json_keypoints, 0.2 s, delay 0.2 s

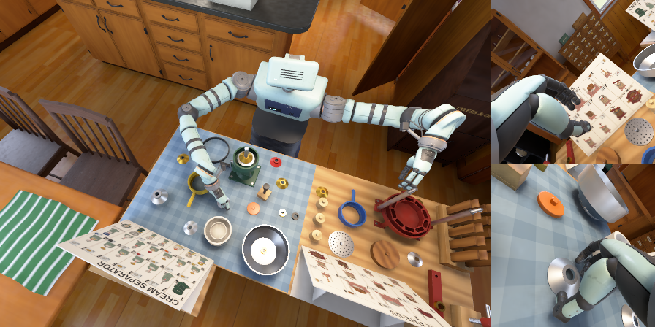R 694 -118 7, 0 0 -100, 64 77 0, 35, tips 13 7 93, 13 72 94, 5 37 62. L 538 444 360, 33 -3 -94, -94 7 -34, 28, tips 13 -19 105, 20 -60 105, 6 -60 106. Base. Camera 962 53 970, -45 -13 -88, -33 94 3
{"right": {"points": [693.7, -117.8, 126.6, 676.5, -138.9, 6.5, 711.3, -96.6, 6.6], "thumb": [12.9, 7.0, 93.3], "index": [13.0, 72.1, 94.4], "middle": [5.3, 36.8, 62.3]}, "left": {"points": [497.5, 446.7, 472.8, 515.2, 445.3, 351.8, 560.1, 441.8, 367.8], "thumb": [12.9, -19.2, 104.8], "index": [19.7, -59.6, 104.9], "middle": [5.7, -59.9, 105.5]}, "base": [0.0, 0.0, 0.000]}

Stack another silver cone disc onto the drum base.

{"right": {"points": [694.3, -117.8, 118.4, 677.0, -138.8, -1.7, 711.9, -96.4, -1.5], "thumb": [14.6, 6.9, 93.1], "index": [13.0, 72.3, 94.3], "middle": [5.3, 36.8, 62.4]}, "left": {"points": [497.5, 446.5, 472.9, 515.1, 445.2, 351.8, 560.1, 441.6, 367.9], "thumb": [12.9, -19.3, 104.8], "middle": [5.7, -59.8, 105.5]}, "base": [0.0, -0.1, 0.000]}
